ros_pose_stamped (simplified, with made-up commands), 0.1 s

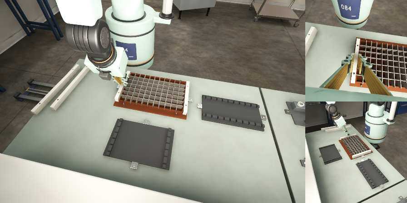R 423 75 55, -42 0 -91, 0 100 0, 15. Camera 909 310 581, -60 -10 -79, -20 98 3
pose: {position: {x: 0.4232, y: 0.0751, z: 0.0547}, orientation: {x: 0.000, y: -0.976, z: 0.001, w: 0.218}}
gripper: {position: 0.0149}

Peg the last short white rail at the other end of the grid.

pose: {position: {x: 0.4233, y: 0.0751, z: 0.0499}, orientation: {x: 0.000, y: -0.976, z: 0.001, w: 0.216}}
gripper: {position: 0.0003}
